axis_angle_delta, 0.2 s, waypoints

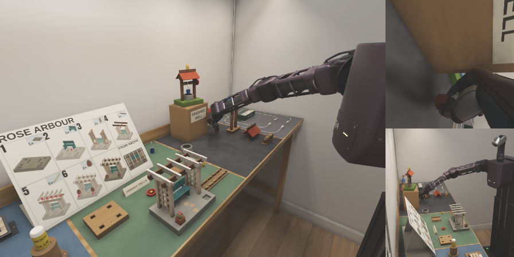R 537 -563 37, -31 -49 -82, 85 -53 0, 6, tips 13 27 104, 13 54 105, 6 38 53, -8 34 48, -17 32 45. Base. Camera 285 479 471, 33 -86 -38, -94 -35 -3

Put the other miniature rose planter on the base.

position: -0.3 0.2 1.3; rotation: 0.05 -0.33 0.94 1.3; gripper: 0.0; thumb: 0.2 1.7 -0.6; index: 0.3 -1.7 -0.6; middle: 0.0 0.0 0.0; ring: 0.0 0.0 0.0; little: 0.1 0.0 0.0
base: 0.0 0.0 0.0
